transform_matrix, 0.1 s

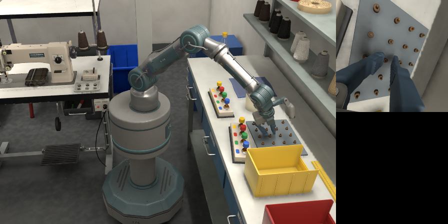R 680 -233 38, 35 25 -90, 90 19 40, 20. Camera 357 -1580 1025, -10 82 -56, 99 12 0
matrix: -0.268 0.899 0.348 0.680 0.950 0.188 0.248 -0.233 0.158 0.397 -0.904 0.038; gripper: 0.020

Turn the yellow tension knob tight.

matrix: -0.268 0.898 0.348 0.680 0.950 0.188 0.248 -0.233 0.157 0.397 -0.904 0.031
